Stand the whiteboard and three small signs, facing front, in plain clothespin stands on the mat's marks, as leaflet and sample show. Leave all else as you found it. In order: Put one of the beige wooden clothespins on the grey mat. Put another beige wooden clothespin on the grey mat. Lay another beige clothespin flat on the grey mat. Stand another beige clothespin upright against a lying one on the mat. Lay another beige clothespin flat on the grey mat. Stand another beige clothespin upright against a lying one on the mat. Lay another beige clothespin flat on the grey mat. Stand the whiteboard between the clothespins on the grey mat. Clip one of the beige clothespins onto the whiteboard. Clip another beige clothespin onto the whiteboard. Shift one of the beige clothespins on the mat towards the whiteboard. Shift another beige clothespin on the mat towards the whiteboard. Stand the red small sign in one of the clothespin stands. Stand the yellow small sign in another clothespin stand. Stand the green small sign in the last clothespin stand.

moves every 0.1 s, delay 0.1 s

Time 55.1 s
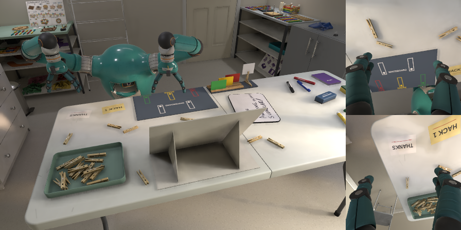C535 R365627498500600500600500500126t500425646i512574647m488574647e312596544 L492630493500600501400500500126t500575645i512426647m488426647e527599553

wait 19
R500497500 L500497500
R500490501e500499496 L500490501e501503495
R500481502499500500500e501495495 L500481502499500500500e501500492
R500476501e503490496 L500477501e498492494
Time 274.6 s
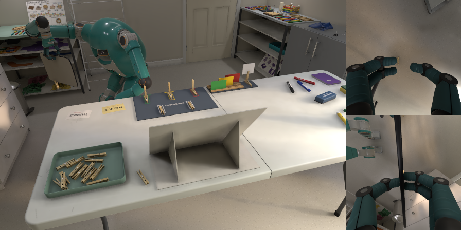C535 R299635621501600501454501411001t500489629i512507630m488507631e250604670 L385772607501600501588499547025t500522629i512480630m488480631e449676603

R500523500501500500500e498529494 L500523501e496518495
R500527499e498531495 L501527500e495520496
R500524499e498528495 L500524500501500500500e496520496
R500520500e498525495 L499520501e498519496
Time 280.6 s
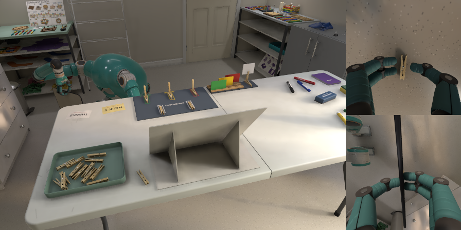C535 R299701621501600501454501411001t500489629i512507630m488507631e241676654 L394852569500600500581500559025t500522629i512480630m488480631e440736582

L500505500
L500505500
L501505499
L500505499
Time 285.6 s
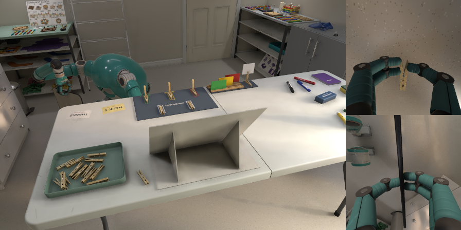C535 R299701621501600501454501411001t500489629i512507630m488507631e241676654 L386843597500600500582500557010t500515629i512488630m488488630e444739587

L491490531
L494492523
L497495515
L498498508
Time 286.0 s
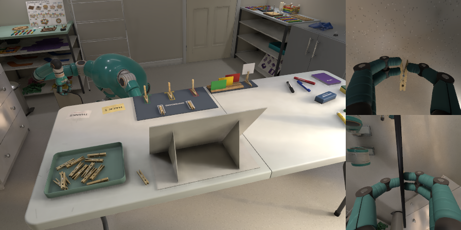C535 R299701621501600501454501411001t500489629i512507630m488507631e241676654 L382838611500600500582500557010t500515629i512488630m488488630e444742591

L499499502
hold
hold
hold
R500498500 L500499500
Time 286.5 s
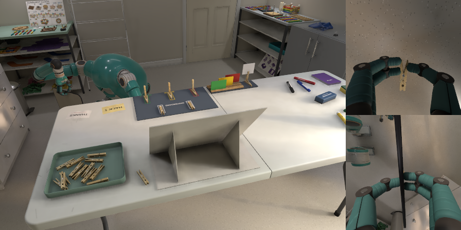C535 R299701621501600501454501411001t500489629i512507630m488507631e241676654 L382838612500600500582500557010t500515629i512488630m488488630e444743591

R500495500e501496500 L500496500e500497500
R500492500e501492501 L500493500e499493500
R500488501e501488502 L500489500e499489499
R500485501e502485503 L500486500e499486500
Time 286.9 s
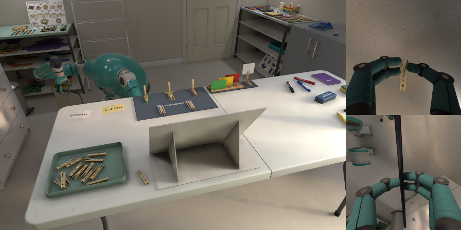C535 R299698621501600501454501411001t500489629i512507630m488507631e241673654 L382835612500600500582500557010t500515629i512488630m488488630e444740591

R501482500e502482504 L500482500e500483500
R501479500e503479504 L500479500e500480500
R500475500e504477504 L500476500499500500500e500478500
R500472501e504475504 L499473499e500475499
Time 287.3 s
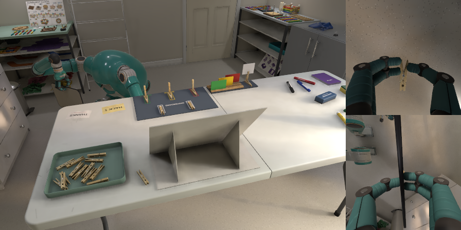C535 R300689621501600501454501411001t500489629i512507630m488507631e243664656 L382826612500600500582500557010t500515629i512488630m488488630e444731591

R500474501499500500500e504476505 L499475499e500475500
R500479500e503478505 L500479499e499477502
R500481500e504479505 L500481500e499478503
R500480500e504479505 L499480500e499477503
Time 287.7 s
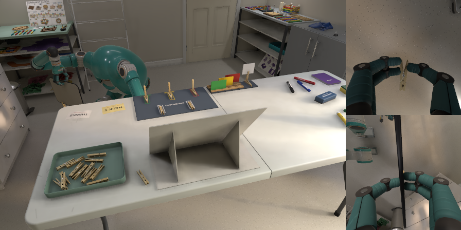C535 R300678621501600500454501411001t500489629i512507630m488506631e244654658 L382816611500600499582501557010t500515629i512488630m488488630e444721591

R500479500e504478505 L499480500e499476503
R500478500e504477505 L500479499e499475503
R500478500e504477505 L500478499e499475503
R500477500e504477505 L500478500e500475503
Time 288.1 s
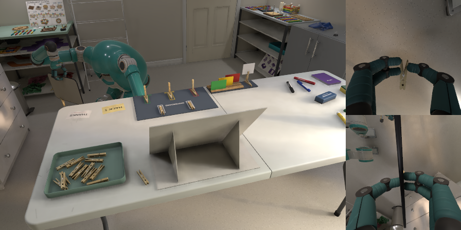C535 R300669621501600500454501411001t500489629i512507630m488506631e246645661 L381806611500600499582501557010t500515629i512488630m488488630e443710592

R500479500e504478505 L500480500e499476503
R500479500e504478504 L500479500e499476502
R500480500500500501500e504479504 L500479500e499477502
R500480500e504479504 L500480500e499477503
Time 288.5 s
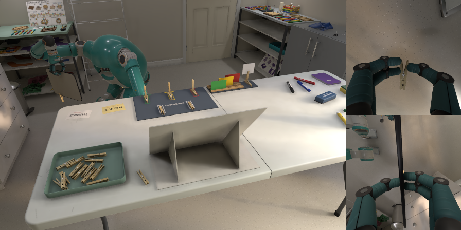C535 R300661621501600500454501411001t500489629i512507630m488506631e247638662 L381798611500600499582501557010t500515629i512488630m488488630e443702593

R500478500e504478505 L500479500e499476503
R500479500e503478505 L500480500e499476502
R500480500e503479505 L500481500e499477502
R500480500e503480504 L500480500e500478502
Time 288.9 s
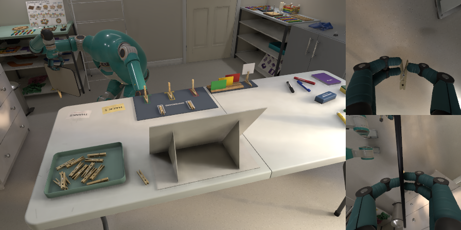C535 R300651621500600500454500411001t500489629i512507630m488506631e249626665 L381788611500600499582501557010t500515629i512488630m488488630e442689595

R500478500e503479504 L500478500e500477501
R500479500e503479504 L500479500e499478501
R500481500e502481503 L499481500e499479501
R500481499e502481503 L500482500e499480501
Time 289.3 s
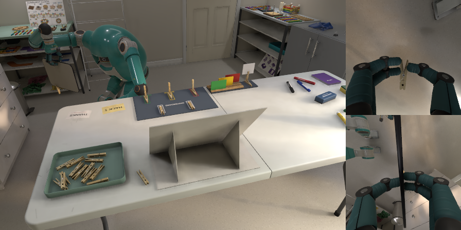C535 R300642621500600500453500411001t500489629i512507630m488506631e250617666 L381779611500600499582501557010t500515629i512488630m488488630e442680595

R500481499e502481503 L500481500e500480501
R500479500e502480503 L500479500e500479501
R500478500e502479503 L500478500e500478500
R500479500e502479503 L500480500e500478500
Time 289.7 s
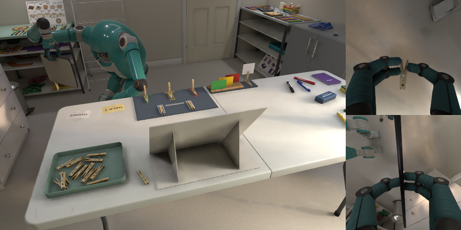C535 R300633621500600500454500411001t500489630i512507630m488506631e251608667 L381770611500600499582501557010t500515629i512488630m488488630e442671595

R500480500e502480503 L500480500e500479500
R500480500e502480502 L500481500e500479500
R500480500e502480502 L501480500e500479500
R500479500e502480502 L500480500e500479500
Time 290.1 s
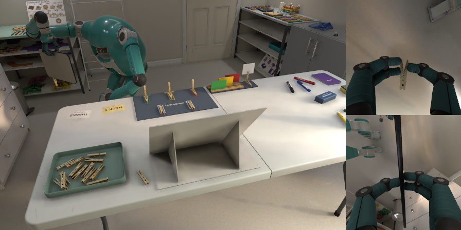C535 R300626621500600500454500411001t500489630i512507630m488506631e252602668 L381763611500600499582501557010t500515629i512488630m488488630e442664595

R500480500e502480503 L500481500e499479501
R500479500e502479503 L500480500t500496499e499478501
R500478500e502478503 L500478500e499477501
R500479500e502478503 L500479500e499477501
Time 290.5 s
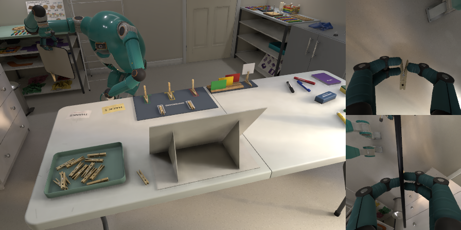C535 R299616621500600500453500411001t500489630i512507630m488506631e253590669 L381753611500600499582501557010t500515629i512489630m488488630e441652596

R500479500e502478504 L499480500e498477501
R500479500e503478504 L499480500e498477501
R500479500e503477505 L500479500e499476502
R500481500e503478505 L501481500e498476503
